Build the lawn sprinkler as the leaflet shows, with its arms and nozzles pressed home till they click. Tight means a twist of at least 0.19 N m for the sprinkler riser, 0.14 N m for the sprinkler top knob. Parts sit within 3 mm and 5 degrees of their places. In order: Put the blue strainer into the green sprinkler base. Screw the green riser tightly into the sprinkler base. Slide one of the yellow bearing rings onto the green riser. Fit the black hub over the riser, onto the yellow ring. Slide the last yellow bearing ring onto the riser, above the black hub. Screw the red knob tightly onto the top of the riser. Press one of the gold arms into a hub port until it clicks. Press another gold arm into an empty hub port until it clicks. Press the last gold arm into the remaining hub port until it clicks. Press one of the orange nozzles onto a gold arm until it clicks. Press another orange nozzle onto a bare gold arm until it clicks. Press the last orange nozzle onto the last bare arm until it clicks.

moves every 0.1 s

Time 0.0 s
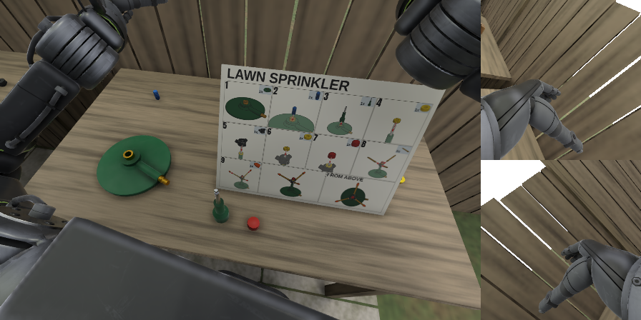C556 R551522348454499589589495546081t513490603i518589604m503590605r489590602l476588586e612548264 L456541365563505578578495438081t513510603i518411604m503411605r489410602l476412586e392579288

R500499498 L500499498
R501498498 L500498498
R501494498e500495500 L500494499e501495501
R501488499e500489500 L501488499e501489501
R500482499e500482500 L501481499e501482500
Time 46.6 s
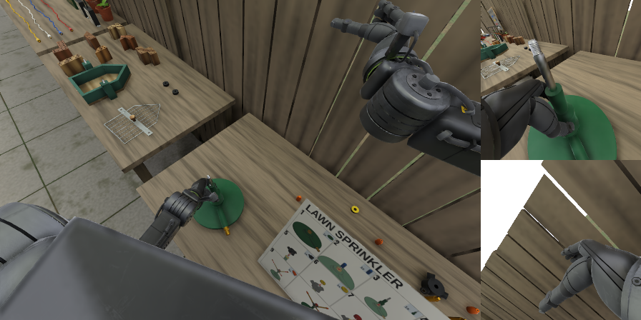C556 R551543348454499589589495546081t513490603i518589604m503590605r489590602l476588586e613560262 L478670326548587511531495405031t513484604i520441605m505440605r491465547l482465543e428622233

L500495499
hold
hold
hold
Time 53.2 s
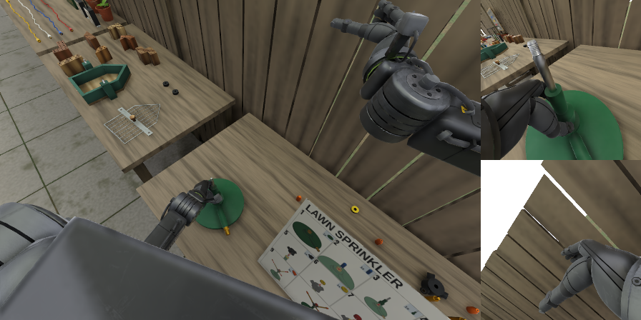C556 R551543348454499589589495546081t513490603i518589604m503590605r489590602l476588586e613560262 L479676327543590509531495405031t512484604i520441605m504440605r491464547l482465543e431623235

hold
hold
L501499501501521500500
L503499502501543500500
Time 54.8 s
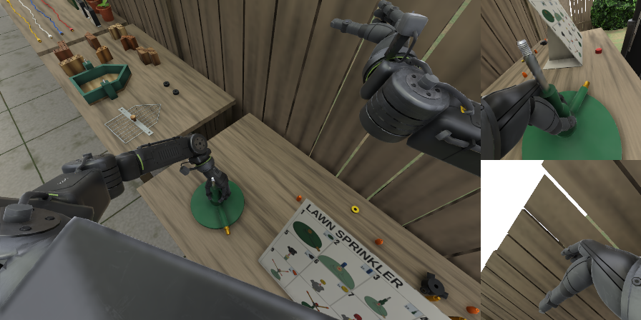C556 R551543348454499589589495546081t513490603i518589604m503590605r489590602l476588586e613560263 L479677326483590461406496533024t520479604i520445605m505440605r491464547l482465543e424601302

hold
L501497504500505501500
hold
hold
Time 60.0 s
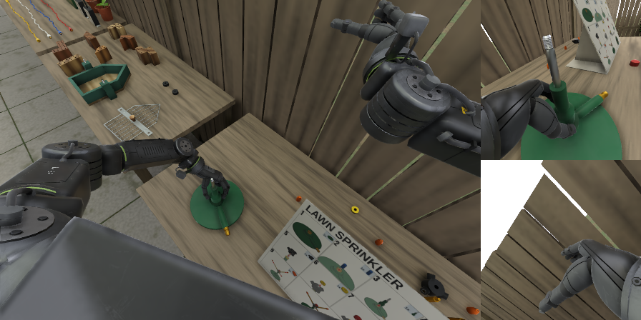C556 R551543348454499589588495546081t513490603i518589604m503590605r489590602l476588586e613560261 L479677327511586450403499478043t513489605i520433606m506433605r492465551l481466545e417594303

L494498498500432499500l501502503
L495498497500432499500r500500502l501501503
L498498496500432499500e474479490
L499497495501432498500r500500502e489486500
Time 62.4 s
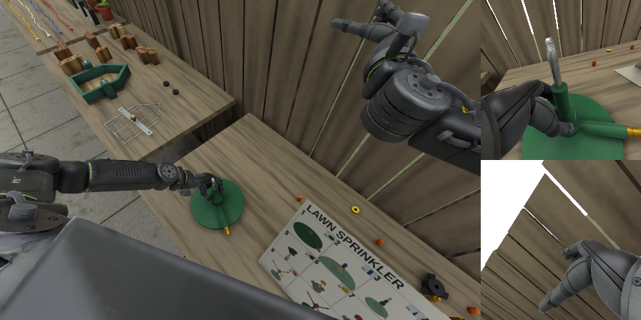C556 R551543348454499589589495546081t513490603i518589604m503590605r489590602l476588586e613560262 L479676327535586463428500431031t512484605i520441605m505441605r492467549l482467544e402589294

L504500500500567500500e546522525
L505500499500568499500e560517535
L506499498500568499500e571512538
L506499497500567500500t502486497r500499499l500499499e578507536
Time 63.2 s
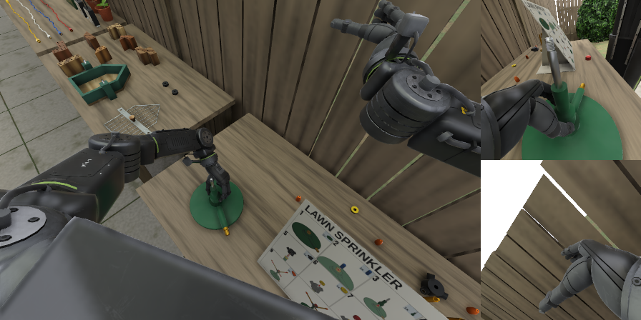C556 R551544347454499589589495546081t513490603i518589604m503590605r489590602l476588586e612560262 L478676327479586453408500540035t513485604i521438606m505438605r492466548l482466543e434595310

L498500499500480500500t500502500i500498500m500498500e480497496
L497500499500459500500t500504500i500496500m500496500
L495500500500443500500t500505500i500495500m500494500r500500502l501501503
L494499499500435499500t500503500m500496500r500499504
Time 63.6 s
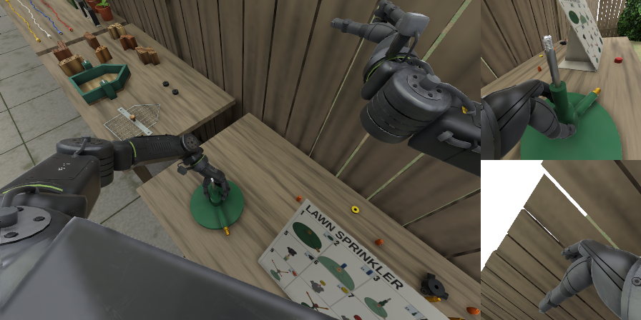C556 R551543348454499589588495546081t513490603i518589604m503590605r489590602l476588586e613560261 L479677327502586449400499494043t512489604i521433606m505433605r492466549l482467545e422594306

L494498498501432499500i499498500r500500504
L495498498501431499500
L497498497500432499500r500500502l500500501
L498497496500432498500r500500502l500500501e478481492
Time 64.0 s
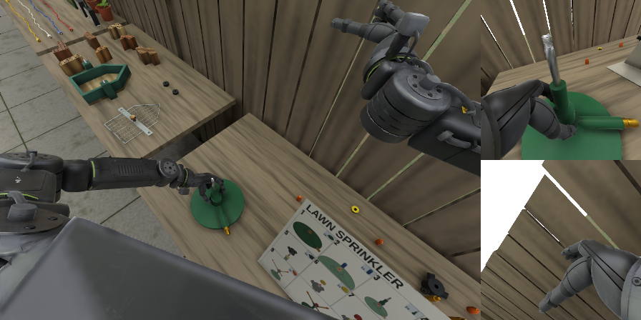C556 R551543348454499589588495546081t513490603i518589604m503590605r489590602l476588586e613560262 L479677327538586467435499424045t512490604i520432606m505432605r492466553l482467547e403590295

L499497496501432498500l500500501e491489499
L497498495500431499500t500498500i500501500m500501500r500500502l500500503
L496500493499432500500t500495500i500505500m500505500
L497501491499433501500t500495500
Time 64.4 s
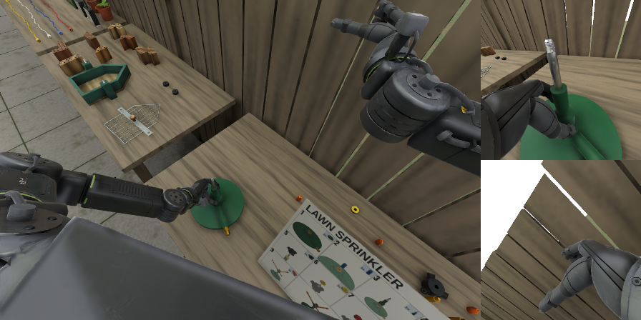C556 R551543348454499589589495546081t513490603i518589604m503590605r489590602l476588586e613560262 L479676327552585505510500401040t512487604i520435606m505435605r492466555l482467550e401589293

L498500491500448501500t500495500i500505500m500505500
L499500494500470501500t500501500i500506500m500505500
L500500497500488501500i500506500m500505500
Lt500497499i500502499m500502499
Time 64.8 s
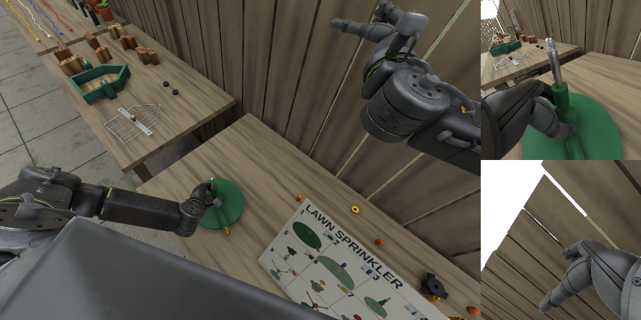C556 R551543348454499589589495546081t513490603i518589604m503590605r489590602l476588586e613560262 L478676326546586523545500410036t512487604i520439606m506439606r492466555l482467550e406597291

Lt501489498i499504498m500504498r500500498l501500498
Lt502483497i499507498m499507498
Lt501484497i499508498m499508498r500500497
L499499499500501500500i499509498l500500498
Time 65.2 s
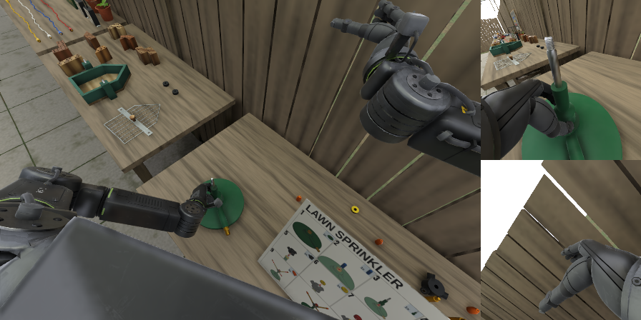C556 R551543348454499589589495546081t513490603i518589604m503590605r489590602l476588586e613560262 L478676326546586523545500411032t513483604i520439605m505438605r492466553l483467548e407598291

L499499499500504500500i499510498m500509497r500500498
L499499501500521500500r500500498l500500498
L499499503501541500500r500500498l501500498
L500499504501557500500
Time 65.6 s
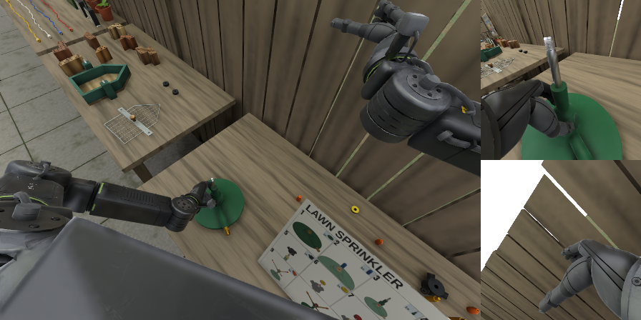C556 R551543348454499589589495546081t513490603i518589604m503590605r489590602l476588586e613560262 L478676327551586509516500401031t513484604i520440605m505440604r492466551l483467546e404594292

L501498504501565500500i499508499m500507498r500500498l500499498
L503498504500567500500
L502499503500568501500
L501500503500568502500t501484497i499506499r500499498l500499498
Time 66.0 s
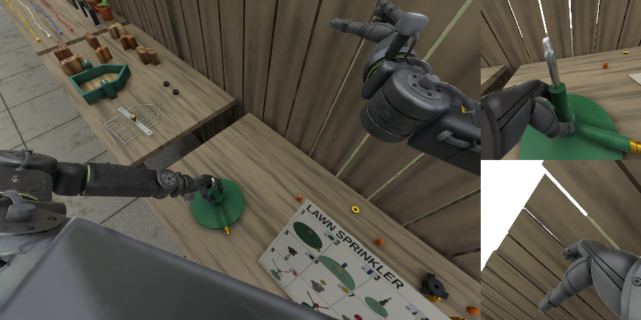C556 R551543348454499589589495546081t513490603i518589604m503590605r489590602l476588586e613560262 L480676327542586470440501420031t512485604i520442605m505441604r492466549l482466544e401588294

L501500502500568502500e533522515
L502499501500568501500
L504499501500568500500
L505499500499568500500t499485497i499507498r499499499
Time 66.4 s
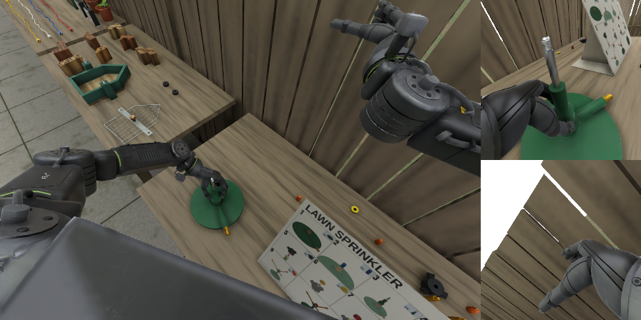C556 R551544348454499589589495546081t513490603i518589604m503590605r489590602l476588586e613560262 L479677327506586450401500488031t514483604i520440605m505439604r492465547l482465543e414595301

L505499499499566500500t499488497i499506498m500506499e579505536
L504498499500548501500t499495500i500502500m500502500r500499500e562499528
L502499500500527501500t500501500i500499500m500499500r501501501e538496516
L501499500500508501500t500501500i500499500m500499500
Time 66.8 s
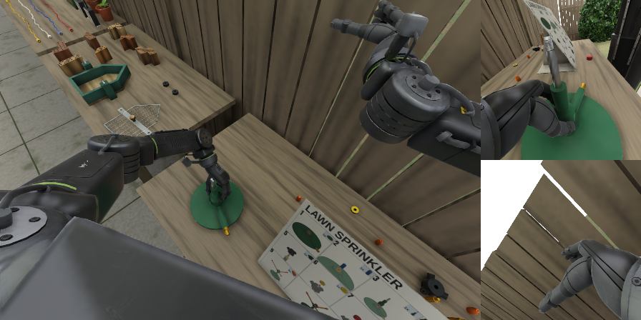C556 R551544348454499589589495546081t513490603i518589604m503590605r489590602l476588586e612560262 L479677327480586453408500540034t514485605i520439605m505438605r492465547l482465543e434596310

L499499499500496500500t500502500i500498500m500498500
L498499499500476500500t499502500i500498500m500498500e473496494
L496500499500456500500t499504500i500494500m500495500l500500501
L495500499500441500500i500494500r499500503l500501503
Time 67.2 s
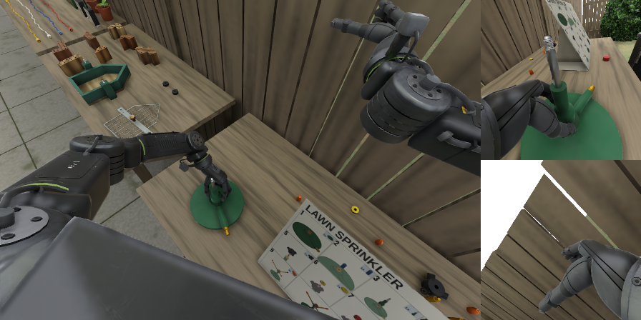C556 R551543348454499589589495546081t513490603i518589604m503590605r489590602l476588586e613560261 L479677327495586449400499509041t513488605i520435605m505435605r492466548l482465543e427594308

L494499499500434499500r499501503l501502503
L494498498501432499500r499501506l500501504
L494498497501432499500
L496498496500433499500m500499501r500500503l500500503
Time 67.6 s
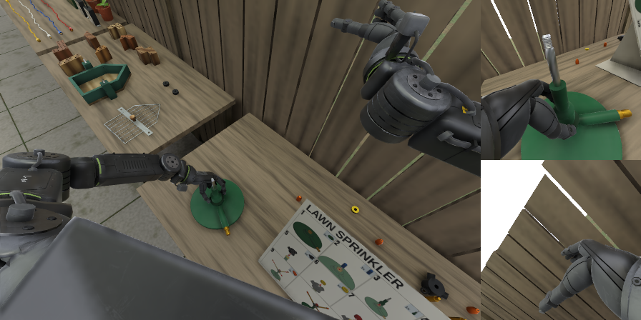C556 R551543348454499589588495546081t513490603i518589604m503590605r489590602l476588586e613560262 L479677327533586461424500435045t513490605i520432605m505433605r491467554l482466547e406591296

L498497496500433498500r500500502e481482494
L499497495501432498500e494492499
L497499494500432500500t500497500i500502500m500502500l500501502
L497501492499432501500t500495500i500505500m500505500
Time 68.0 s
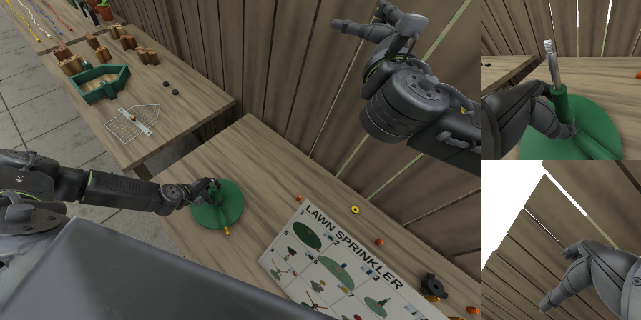C556 R551544348454499589589495546081t513490603i518589604m503590605r489590602l476588586e613560262 L479676327552585498495500400043t513489605i520433605m505433606r491467555l482467550e401588293

L497501491499435501500m500506500
L499500491500453501500t499500500i500505500m500505500
L499500494500474501500t500501500i500505500m500506500
Lt500502500i500505500m500506500
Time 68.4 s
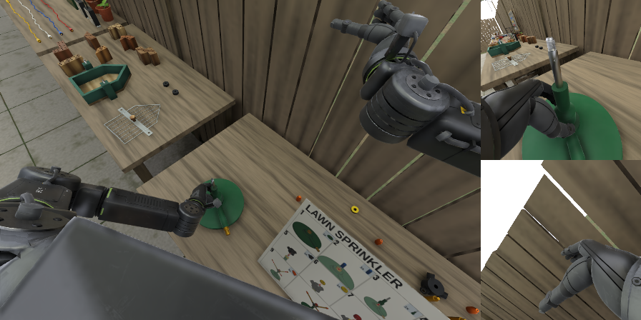C556 R551544348454499589589495546081t513490603i518589604m503590605r489590602l476588586e613560262 L478677326546586523544500410037t513487605i520438606m505438606r491467555l482468550e406597291

Lt500497500i499502500m500502499
Lt500491499i499503499m500503498r500499499l501499499
Lt501485497i499505498m500505497r500500498l501500498
Lt501484496i499508498m500508497r500500497
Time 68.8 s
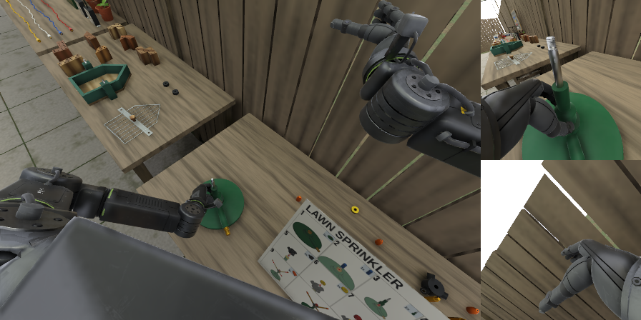C556 R551544348454499589589495546081t513490603i518589604m503590605r489590602l476588586e613560262 L478677326546586523545500411032t513483604i520439605m506439605r491466554l482467549e407598290

L501499499500502500500t501486497l501500498
L500499500500508500500t501486497i499510498m499509498r500500498l501500498
L500499501500526500500r500500498l501500498
L501499503501545500500r500500498l500500498
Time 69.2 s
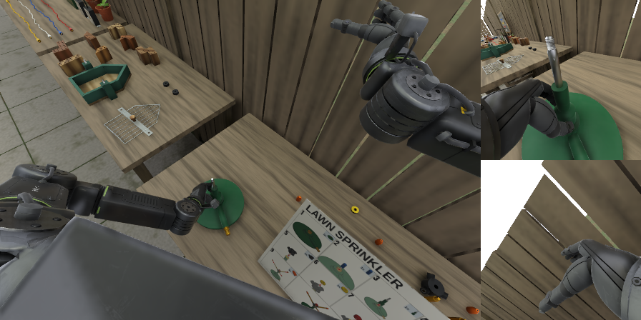C556 R551544348454499589589495546081t513490603i518589604m503590605r489590602l476588586e613560262 L478677327549586515529500404031t512483604i520439605m505440605r492467551l483467547e405596291

L501499504501559500500t501485497r500500498l500500498
L502499504500565500500
L504499503500567500500r500499498l500499498
L503499502499568501500
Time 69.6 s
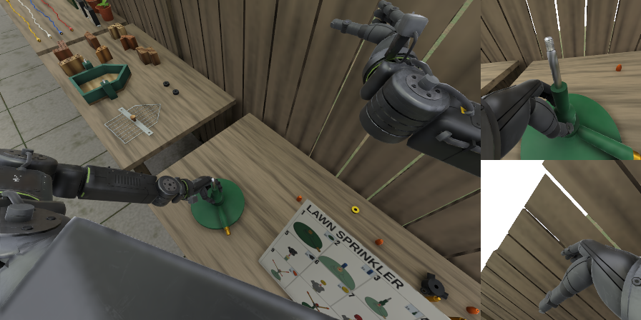C556 R551544348454499589589495546081t513490603i518589604m503590605r489590602l476588586e614560262 L480677327547585477454501411031t511485604i519441605m504441605r492466549l482467545e401587294

L502500501500568502500e520520506
L503500500500567501500t504483497i500507499r500499499l500499499
L504499499500567500500
L505499499499567500500
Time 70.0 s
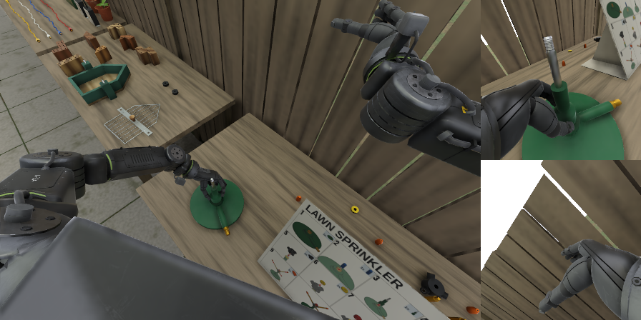C556 R551543348454499589589495546081t513490603i518589604m503590605r489590602l476588586e613560262 L479677327514586451404500473031t513483604i520439605m504440605r492465548l482466543e410594298

L506499498499568500500e576510538
L505499497499563501500t501489498i499507499m501506499r500499499e577503535
L504499497500544501500t500497500i500502500m500502500r500499500e557498525
Lt500501500i500499500m500499500r500501500e532497513
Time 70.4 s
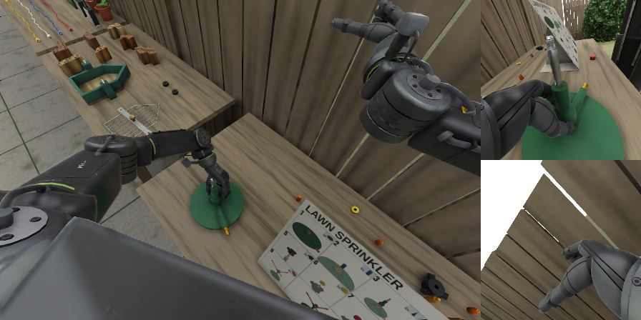C556 R551543347454499589589495546081t513490603i518589604m503590605r489590602l476588586e612559261 L479677327481586452407500538032t513484605i520439606m505440605r492465548l482466543e432596309

L499499497500505500500t500501500i500499500r500501500
L498499498500493500500t500502500i500498500m500498500
L497500499500472500500t500502500i500497500m500498500e469497491
L496500500500452500500t500505500i500494500m500494500r500500501l500500501
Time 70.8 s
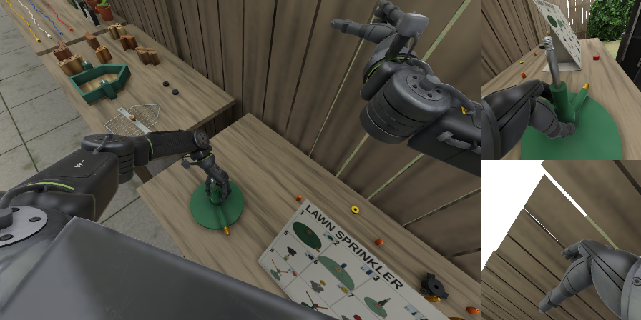C556 R551543348454499589589495546081t513490603i518589604m503590605r489590602l476588586e613560262 L479677327488586450403500523038t513487605i520436606m504437605r492466548l482466543e431595309

L495500499500438500500t500503500m500494500r500502502l500500503
L494498499500434499500m501496500r500501505l500501503
L494498498500432499500l501502503
L495498497501432499500l501501503e452484469
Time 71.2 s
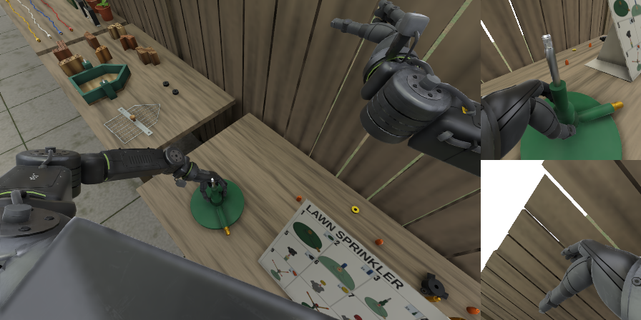C556 R551543348454499589588495546081t513490603i518589604m503590605r489590602l476588586e613560262 L479677327526586456414499448045t512489605i520432606m505432605r492467552l482467547e409592298

L497498496501432499500r500500502l501501502
L498497495500432499500r500500502
L498497495500432498500l500500502e494496496
L497498494500431499500t500497500i499503500m500504500r500499502e504514491
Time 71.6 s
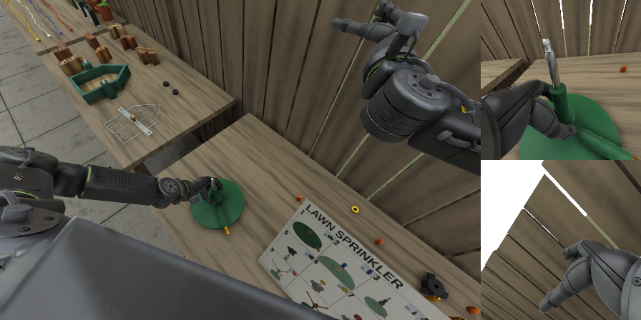C556 R551543348454499589589495546081t513490603i518589604m503590605r489590602l476588586e613560262 L479677327551585489478500402045t513489605i520432606m505432605r492467554l482467549e401587295

L497500493500432500500t500495500i499505500m500505500
L497500492500437501500t500495500m500505500
L498500492500457501500t500495500i500506500m500505500
L499500495500478501500t500501500i500506500m500505500
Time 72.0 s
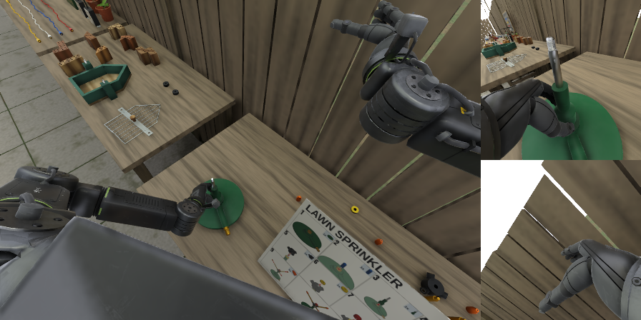C556 R551544348454499589589495546081t513490603i518589604m503590605r489590602l476588586e613560262 L478677326547585522542500409035t512485605i520437606m505438606r492466556l482467550e406597291

Li500506500m500503500
Lt501495499i500503499m500503499
L500500498500499500500t501488498i499505498m500505498r500500498l500500498
Lt501482496i499507498m499508497
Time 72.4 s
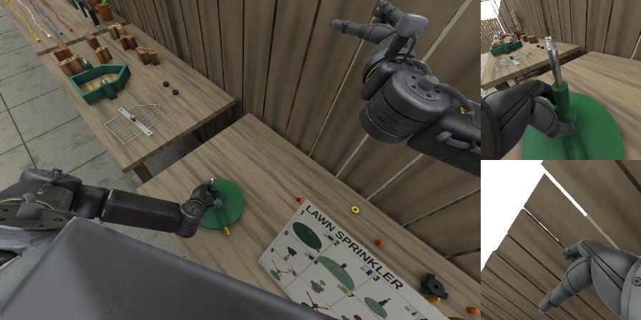C556 R551544348454499589589495546081t513490603i518589604m503590605r489590602l476588586e613560262 L478677326546586523545500411032t513484604i520439605m506439605r492466555l482467549e407598290

Lt501484497i499508498r500500497l501500498
L500499499500501500500t501484497i499510498m499509497l501500498
L500499499500507500500r500500498
L500499501500526500500r499500498l500500498
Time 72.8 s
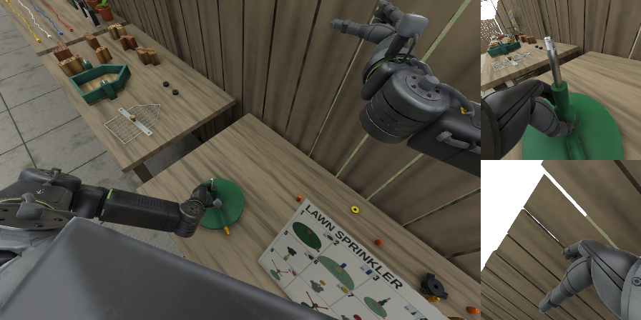C556 R551544348454499589589495546081t513490603i518589604m503590605r489590602l476588586e613560262 L478677326547586521541500409031t513483604i520439605m505439605r492466552l483467547e406598290

L500499503500545500500r499500498l500500498
L500499504500559500500
L501498504500565500500r500500498l500500498
L503499504500567500500
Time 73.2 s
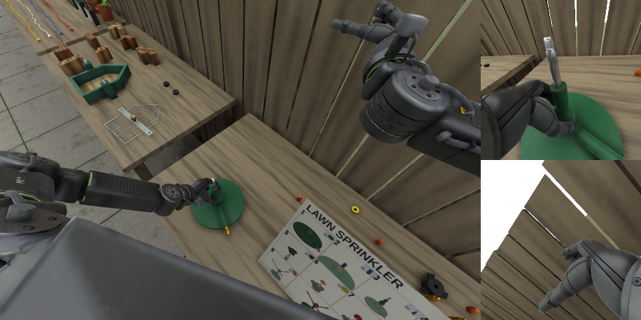C556 R551544348454499589589495546081t513490603i518589604m503590605r489590602l476588586e613560262 L479677327550586487473501404031t512484604i520441605m504440605r492466550l482467545e401588293

L503499503500568501500
L502500502500568501500t501482496i499506499m501507499r500499498l500499499
L502500501500568501500e536521519
L503499500499567500500
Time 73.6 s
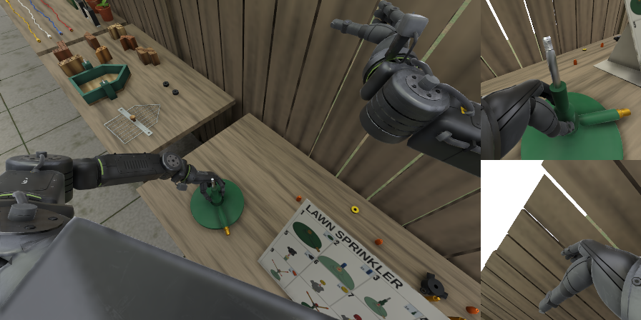C556 R551544348454499589589495546081t513490603i518589604m503590605r489590602l476588586e613560262 L479677327523586455411500454031t513483604i520440605m505440605r492465548l482466543e406592296

L505499500499567500500
L506499499500568500500t500484496i499509498m500509497r500499499l500499499
L505499498500563500500t500489498i499506499m500506498e577504534
L504499498500544501500t500497500i500502500m500502500r499500500l500500501e558498525
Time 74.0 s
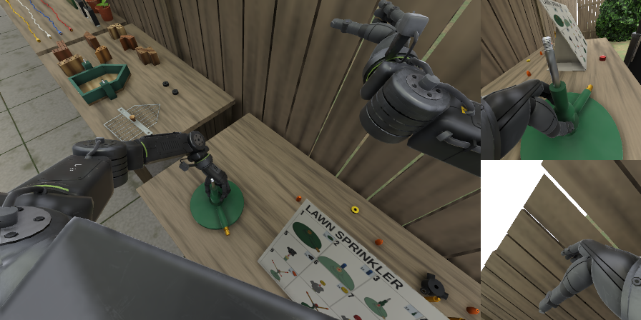C556 R551543348454499589589495546081t513490603i518589604m503590605r489590602l476588586e613560262 L479677326485586451404501529031t512484604i520440605m505439605r492465547l482465543e428596307

Lt500501500i500499500m500499500r500501501l500501501e533497514
L501499499500505501500t500501500i500498500m500499500
L499499499500492500500t500501500i500498500m500498500e495497501
L497500499500472500500t500502500i500497500m500497500
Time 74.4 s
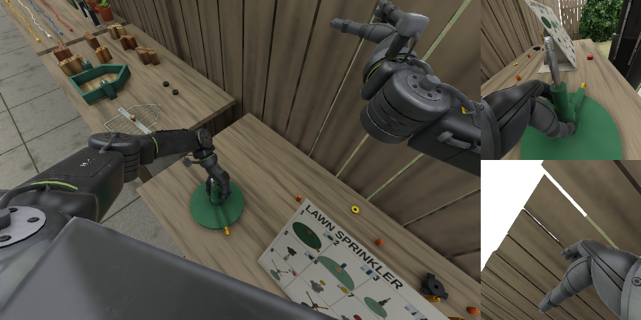C556 R551543348454499589589495546081t513490603i518589604m503590605r489590602l476588586e613560262 L479677327482586452406500534036t512486605i520438606m505437605r492466548l481466544e435595311

L496500500500452500500t500505500i500494500m500494500r500500501l501500501
L495500499500439500500t500504500r500501502l500500502
L494498499501434499500t500502500r500500505l500501503
L494498498501432499500m500499500r500500504
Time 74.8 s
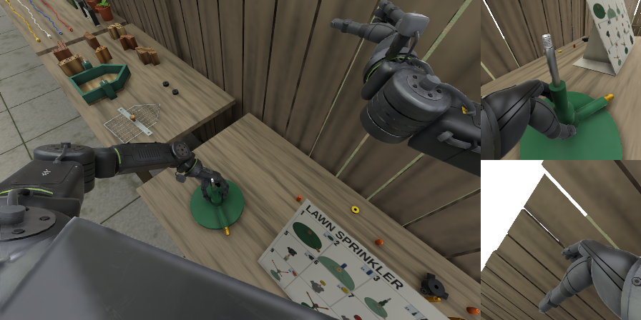C556 R551543348454499589588495546081t513490603i518589604m503590605r489590602l476588586e613560262 L479677327517586452406499466045t512490605i520432606m505432605r492466551l481467546e414593302

L495497497501432499500r500500503l501501504e452485469
L497497496500432499500r500500502l501500503e467482481
L498497496500432498500r500500502e482486492
L497499495500432499500l500500501e494499493
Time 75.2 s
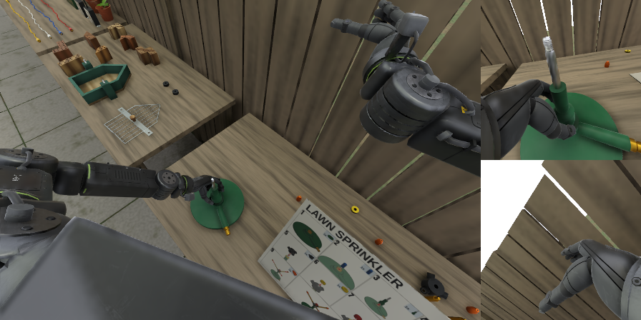C556 R551543348454499589589495546081t513490603i518589604m503590605r489590602l476588586e613560262 L479677327547586479459500409045t512489605i520432606m505432605r492466554l482467549e401587294

L498499494501432500500t500497500i500503500m500504500r500500501l500500501
L498500492500432500500t500495500i500505500m500505500r500500501
L498500491500437501500i500505500m500505500
L498500492500457501500t500495500i500506500m500505500
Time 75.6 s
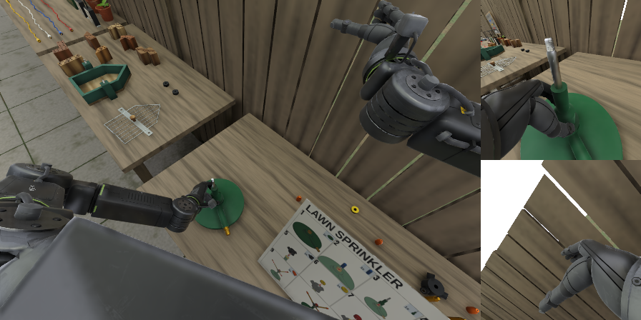C556 R551544348454499589589495546081t513490603i518589604m503590605r489590602l476588586e613560262 L478677327549586518534500406036t512486605i520437606m505437605r492466555l482467550e404595291

L500500495500478501500t500495500i500506500m500505500
Li500501500m500505500
Lt500499499i499503499m500501499
Lt501492499i499506499m500504499r500500499l500500499
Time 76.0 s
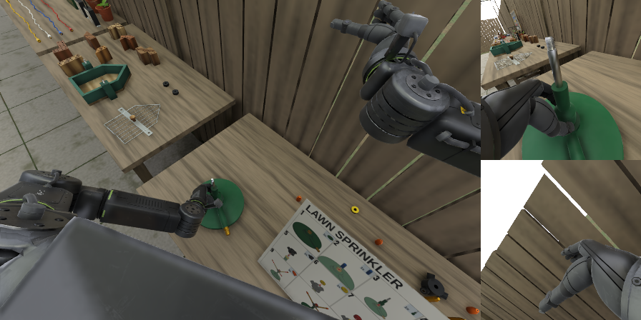C556 R551544348454499589589495546081t513490603i518589604m503590605r489590602l476588586e613560262 L478677326546586523545500411033t512484604i520438606m505438606r492466555l482467550e407599289

Lt502486497i499509498m500507497r500500497l501500498
L500499499500501500500t502483496i499510498m500508497
L500499500500507500500l501500498
L500499502500526500500t502484496i498511498m499509498r500500498l501500498
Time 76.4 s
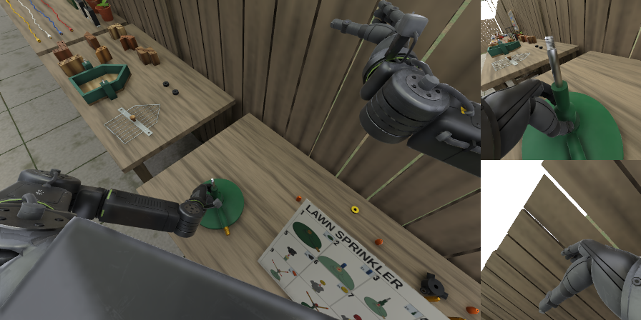C556 R551544348454499589589495546081t513490603i518589604m503590605r489590602l476588586e613560262 L478677326547586521541500409031t512483604i520439606m505439605r492466553l483467548e406598290

L500499504501545499500r500500498
L501499504501559499500i499510498m500508498r500500498l500500498
L502499504500565500500
L503499504500568501500t503482496r500500498l500500498
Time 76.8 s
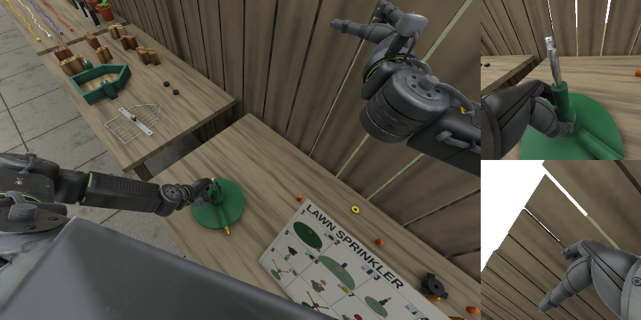C556 R551543348454499589589495546081t513490603i518589604m503590605r489590602l476588586e614560262 L479677327550585487473501404031t511484604i520440605m505440605r492466551l483467546e401589293

L503499503500568501500
L503500502500568501500
L503500500500568501500i499507498m500505498r500499498l500499499e537520520
L504499499500568500500
